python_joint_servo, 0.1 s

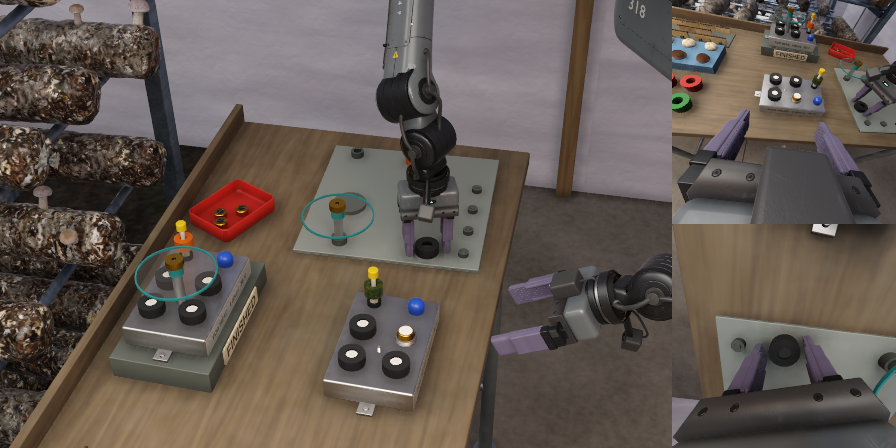R joints 55 62 -116 107 -36 -30 -131, 250 -333 24, 0 1 -100, 97 -26 0, 52. L joints 23 41 -109 120 52 -30 21, 277 11 162, 66 -56 -50, -64 -77 0, 94. Torso joints 638. Base. Camera 798 893 1111, -24 -75 -61, -94 33 -5
right.servo_j([0.958, 1.084, -2.027, 1.875, -0.625, -0.520, -2.292])
right.gripper.move(0.052)
left.servo_j([0.397, 0.721, -1.898, 2.088, 0.908, -0.524, 0.375])
left.gripper.move(0.094)
torso.move(0.638)
base.move(0.000, 0.000, 0.000)

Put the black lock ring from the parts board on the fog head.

right.servo_j([0.959, 1.081, -2.026, 1.875, -0.630, -0.522, -2.288])
right.gripper.move(0.012)
